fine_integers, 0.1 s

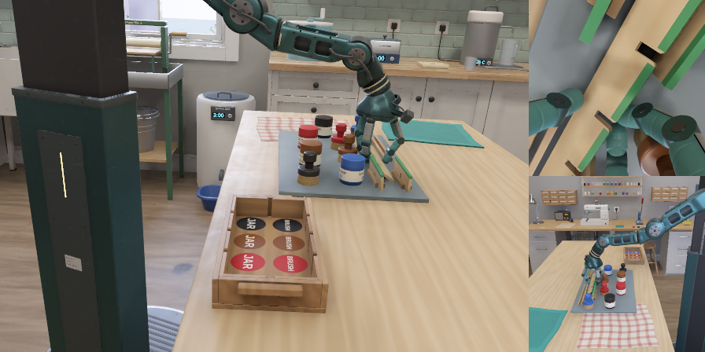R 209 -567 909, -3 6 -100, -36 93 7, 25, tips 0 -40 152, 7 4 153, -12 7 153. Base. Camera -877 -729 1251, 87 34 -35, 38 -92 4
20902,-56676,90911,5701,-30743,-1050,2494,0,-4011,15242,748,432,15287,-1174,678,15281,0,0,0

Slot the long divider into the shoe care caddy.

20901,-56630,90795,5702,-30740,-1067,1887,0,-4028,15238,508,282,15268,-674,378,15281,26,0,0
